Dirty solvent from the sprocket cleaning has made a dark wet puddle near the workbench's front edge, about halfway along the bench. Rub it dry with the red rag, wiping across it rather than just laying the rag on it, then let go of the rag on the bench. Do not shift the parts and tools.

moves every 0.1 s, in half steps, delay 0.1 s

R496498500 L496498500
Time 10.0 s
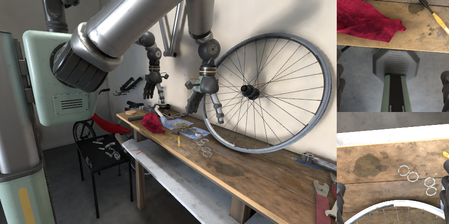C516 R538549406499600500439500579126t500425645i523574647m500574647r477574647e516453338 L484549482499600499560500420126t500576645i523426647m500426647r477426647e418454512

R496500498502500500500t500503500i500496500m500496500r500496500 L492498506
R494502498506500500500t500505500i500495500m500495500r500495500 L489500514
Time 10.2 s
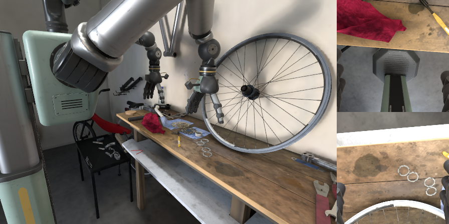C516 R538549406499600500439500579126t500425645i523574647m500574647r477574647e516453338 L484549482499600499560500420126t500576645i523426647m500426647r477426647e418454512

R490504494512498502500 L479500529
R488508490520498503500t500504500i500496500m500496500r500496500 L468498545
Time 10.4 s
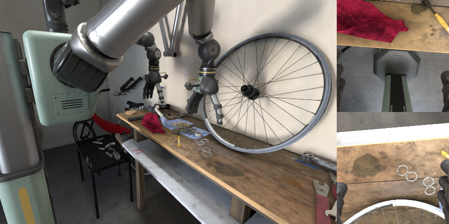C516 R537550406499600503439497579123t500429645i523569647m500569647r477569647e516454336 L482549484499600499560500420126t500576645i523426647m500426647r477426647e417454513

R483514487528498503500t500503500i500496500m500496500r500496500 L456498564
R479520485536496505500t500503500i500496500m500496500r500496500 L447498580
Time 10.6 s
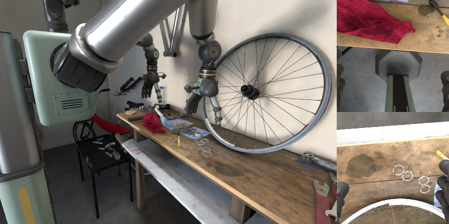C516 R537551405498600509439492578120t500430645i523568647m500568647r477568647e516458329 L480549488499600499560500420126t500576645i523426647m500426647r477426647e413454516

R477522485540496504500t500503500 L441498590
R475524483542496504500t500503501 L438498596e429506529
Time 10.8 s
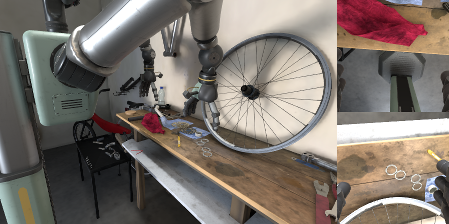C516 R534553404496597523438480576115t500432645i523565647m500565647r477565647e515466317 L475549497500600499560500420126t500576645i523426647m500426647r477426647e406455520

R477524483542496504500t500511502i500495501m500495501r500495501 L438500596e431506523
R477522485538496505500t500501499i500500499m500500499r500500499 L441500588
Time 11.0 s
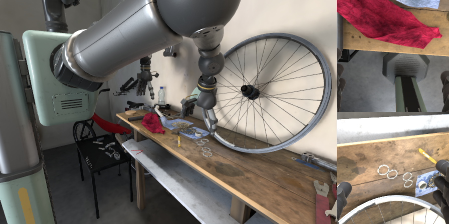C516 R532555402495593538437468571113t500433646i523564647m500564647r477564647e512481305 L468549508500600499560500420126t500576645i523426647m500426647r477426647e398456524

R476524489536496505500t500504500i500498500m500498500r500498500 L445500586
R476526489538498505500t500496498i500503499m500503499r500503499e432672461 L443498592502500500500
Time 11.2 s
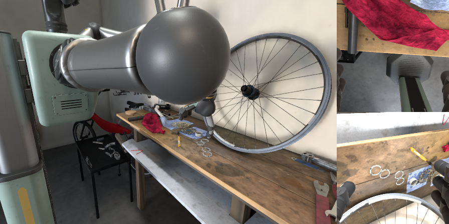C516 R529558401492584554436454562107t500438646i523562647m500562647r477562647e507500296 L461549520500600499560499420126t500576645i523426647m500426647r477426647e390457526

R475526487538498503500e417648471 L440498594
R472526493536496501500 L436498598
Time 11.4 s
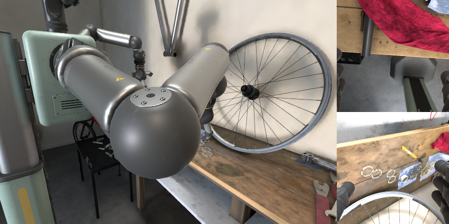C516 R527561400491575566437445554109t500437646i523563647m500563647r477563647e500519292 L455549530500600499560500420126t500576645i523426647m500426647r477426647e384459528

R468522511532494499500i500501500m500501500r500501500 L436498596
R467520533522490495500t500499500 L438500596e464510505
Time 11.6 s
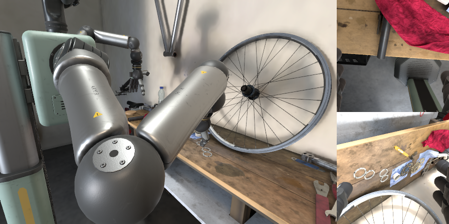C516 R524563401490565575435438545112t500435645i523564646m500564646r477564646e491533290 L448549541500600499560499420126t500576645i523426647m500426647r477426647e378461529

R466516555512486492500e509522516 L445500588e476506503
R465510573504484488500e545496526 L457500572e484506503
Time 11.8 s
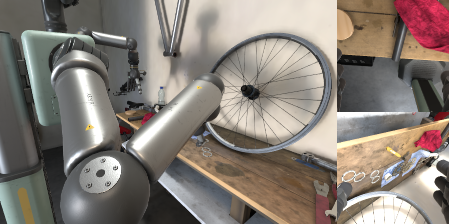C516 R521565403488561579433437539112t500435645i523564647m500564647r477564647e486539290 L444549549500600499560499420126t500576645i523426647m500426647r477426647e373462530

R465506581497484484500 L466500553e490506502
R469504571495486486500 L477498533e496504500
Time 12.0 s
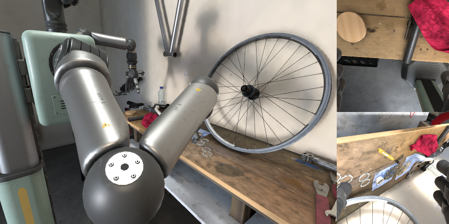C516 R516567414486560578427440533113t500434645i523564647m500564647r477564647e491539293 L438549559500600499560499420126t500576645i523426647m500426647r477426647e371463531

R476502557496488490500 L485498517e500502500
R480500547496490490500 L490498508
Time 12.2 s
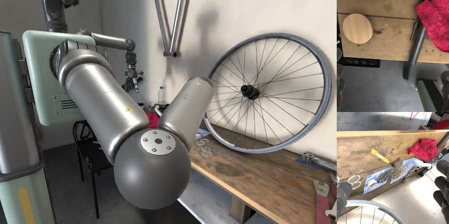C516 R513567422485563576422444530113t500434645i523564647m500564647r477564647e499534296 L436549562500600499560500420126t500576645i523426647m500426647r477426647e370463531

R482502545496492490500 L494498506
R478504549494490492500 L494498506
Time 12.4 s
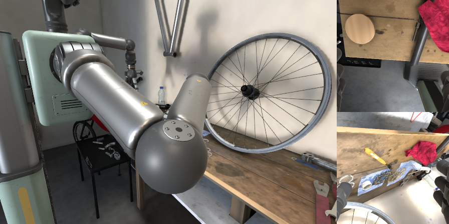C516 R511568427484565575419448528113t500434645i523564647m500564647r477564647e505532300 L435549563500600500560500420126t500576645i523426647m500426647r477426647e370464531

R474502565494486490500
R469502581491482486500
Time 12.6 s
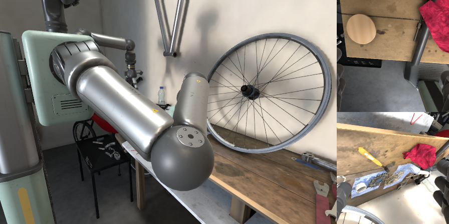C516 R510568431483566573418450527113t500434645i523564647m500564647r477564647e510537308 L435549564500600500560500420126t500576645i523426647m500426647r477426647e370464531

R461504592491480484500
R456502604489478482500e554514658
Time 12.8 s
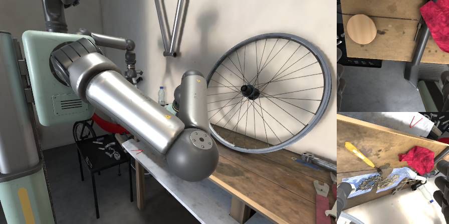C516 R507569440482569570414455522113t500434645i523564647m500564647r477564647e515543321 L435549564500600500560500420126t500576645i523426647m500426647r477426647e370464531

R452502610487476482500e558468658
R450500614485474481500e556434660 L496498498
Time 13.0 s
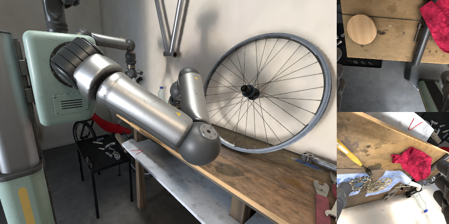C516 R501570454480574564408463515113t500434645i523564647m500564647r477564647e521546338 L435549564500600500560500420126t500576645i523426647m500426647r477426647e370464531

R450498612485476479500e542412659
R448496612483476477500e522392669
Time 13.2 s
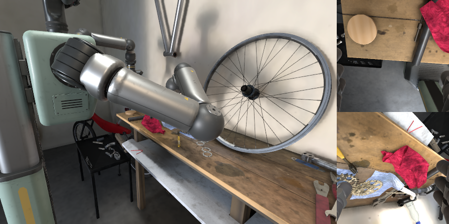C516 R496570467480579558405471507113t500434645i523564647m500564647r477564647e528539355 L435549564500600500560500420126t500576645i523426647m500426647r477426647e370464531

R446494610481474475500e498378672
R446494608479474477500e472370667
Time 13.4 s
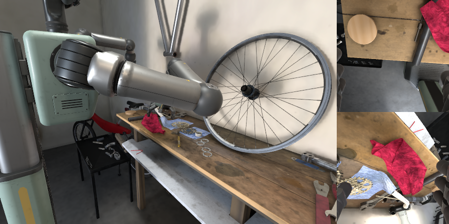C516 R490570480482585550402480500113t500434645i523564647m500564647r477564647e531527373 L435549564500600500560500420126t500576645i523426647m500426647r477426647e370464531

R446494606479476477500e442364662 Le506502502
R446494606479476477500e412374657
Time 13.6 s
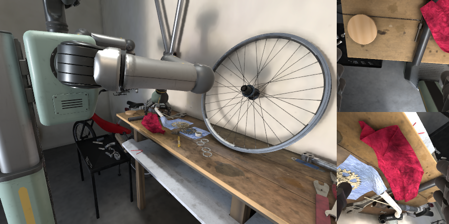C516 R485570492485590541401488491113t500434645i523564647m500564647r477564647e529513392 L435549565500600500560500420126t500576645i523426647m500426647r477426647e370464531

R453494594479476481500e395402634
R459494580483480487500e390430612
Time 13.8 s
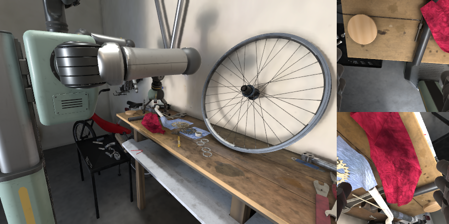C516 R481570500489593534401494485113t500434645i523564647m500564647r477564647e520499409 L435549565500600500560500420126t500576645i523426647m500426647r477426647e369464531

R470496557488486490500e405456580
R481496537494490492500 L502496494
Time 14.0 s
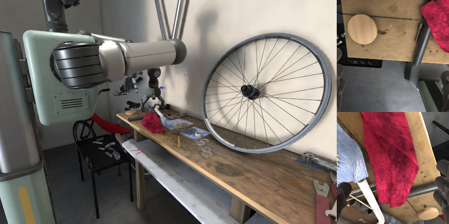C516 R476570511492597525403498476113t500434645i523564647m500564647r477564647e508491422 L435549565500600500560500420126t500576645i523426647m500426647r477426647e369464531

R491496518498494496500
R496498504
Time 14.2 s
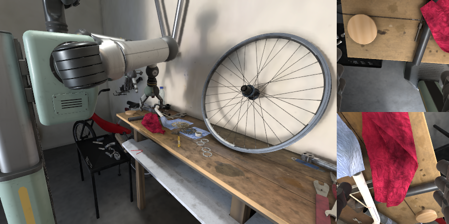C516 R475570515494597522404500473113t500434645i523564647m500564647r477564647e500488428 L435549565500600500560500420126t500576645i523426647m500426647r477426647e370464531

R498500498500500500500
hold
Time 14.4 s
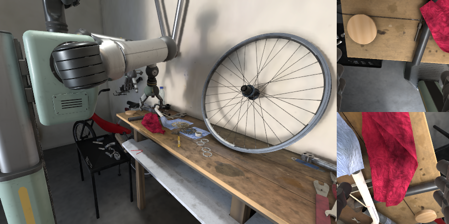C516 R474570516494597522404500473113t500434645i523564647m500564647r477564647e499488429 L435549564500600500560500420126t500576645i523426647m500426647r477426647e370464531

hold
hold
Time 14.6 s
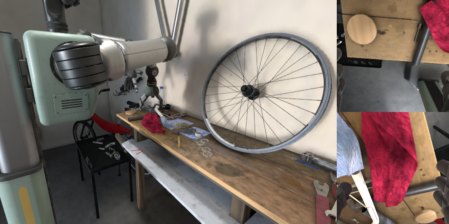C516 R474570516494597522404500473113t500434645i523564647m500564647r477564647e498488429 L435549564500600500560500420126t500576645i523426647m500426647r477426647e370464531

R500496496
R500496494 L500496494
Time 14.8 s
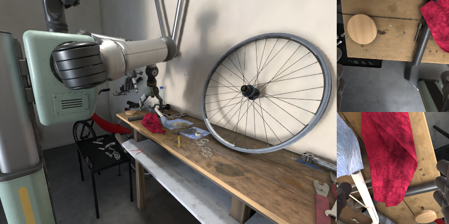C516 R474570516494597522404500473113t500434645i523564647m500564647r477564647e498488429 L435549564500600500560500420126t500576645i523426647m500426647r477426647e370464531

R500496494
hold
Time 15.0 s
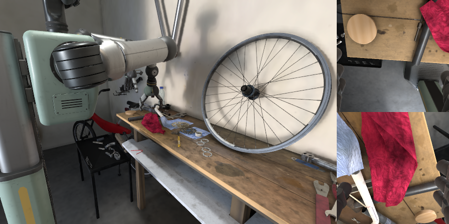C516 R474570515494597522404500473113t500434645i523564647m500564647r477564647e499488429 L435549564500600500560500420126t500576645i523426647m500426647r477426647e369464531

hold
hold
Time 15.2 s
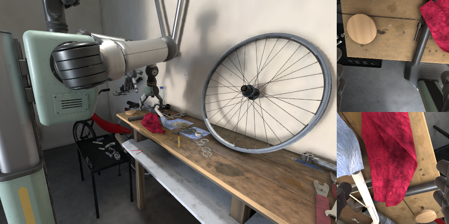C516 R474570515494597522404500473113t500434645i523564647m500564647r477564647e499488429 L435549564500600500560500420126t500576645i523426647m500426647r477426647e369464531

R500508496t500504500i500497500m500497500r500497500
R500522494t500506500i500495500m500495500r500495500
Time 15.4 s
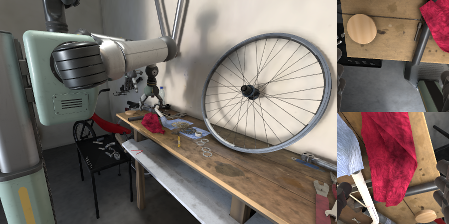C516 R474570515494597522404500473113t500434645i523564647m500564647r477564647e499488429 L435549564500600500560500420126t500576645i523426647m500426647r477426647e369464531

R500542494t500505500i500495500m500495500r500495500
R500556494i500495500m500495500r500495500
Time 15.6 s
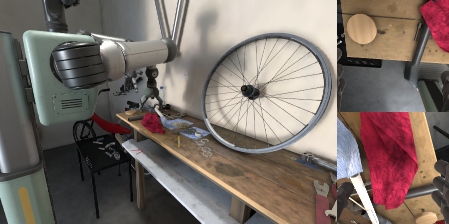C516 R474573515494597522404500473105t500438645i523561647m500561647r477561647e499489429 L435549564500600500560500420126t500576645i523426647m500426647r477426647e369464531

R498564494t500502500i500495500m500495500r500495500
R498566496t500502500i500495500m500495500r500495500
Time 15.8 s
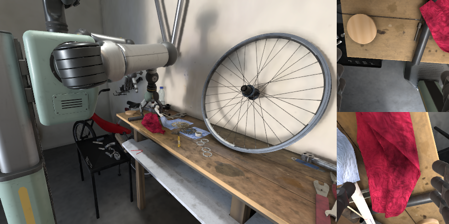C516 R474580515494597522404500473101t500439645i523558647m500558646r477558647e500493429 L435549564500600500560500420126t500576645i523426647m500426647r477426647e369464531

R500558496t500503500i500495500m500495500r500495500
R500548496t500503500i500495500m500495500r500495500
